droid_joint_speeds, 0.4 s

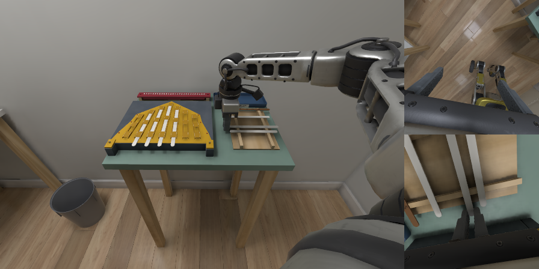R joints 94 58 -106 82 -86 78 -35, 491 -373 27, 0 0 -100, -85 52 0, 11. L joints 147 59 -110 109 -53 109 -129, 331 270 321, 0 0 -100, 0 -100 0, 110. Torso joints 384. Base. Head -31 41. Camera 112 -44 415, 64 -39 -66, -52 -85 0

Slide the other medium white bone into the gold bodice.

[0.09, 0.02, 0.04, 0.03, 0.02, 0.13, 0.00, 1.00, 0.00, 0.00, 0.00, 0.00, 0.00, 0.00, 0.00, 0.00, 0.000, 0.000, 0.000, 0.000, 0.00, 0.00]
